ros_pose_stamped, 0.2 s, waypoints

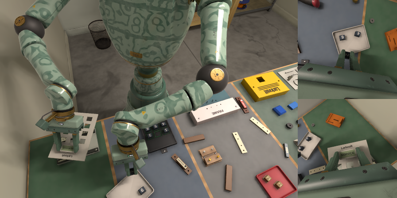R 604 -79 119, 58 15 -80, 25 -97 0, 52. L 592 161 80, 38 17 -91, 55 -83 8, 15. Base. Camera 704 267 738, -53 -20 -83, -35 94 0
right_pose: {position: {x: 0.6043, y: -0.0793, z: 0.1187}, orientation: {x: -0.942, y: -0.120, z: -0.310, w: 0.040}}
right_gripper: {position: 0.0523}
left_pose: {position: {x: 0.5922, y: 0.1611, z: 0.0799}, orientation: {x: -0.933, y: -0.289, z: -0.211, w: 0.024}}
left_gripper: {position: 0.0152}
base: {forward: 0.0000, left: 0.0000, turn_left: 0.000}

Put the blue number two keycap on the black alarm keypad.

right_pose: {position: {x: 0.6041, y: -0.0790, z: 0.1191}, orientation: {x: -0.942, y: -0.120, z: -0.310, w: 0.040}}
right_gripper: {position: 0.0423}
left_pose: {position: {x: 0.5751, y: 0.1646, z: 0.0856}, orientation: {x: -0.913, y: -0.364, z: -0.182, w: 0.035}}
left_gripper: {position: 0.0092}
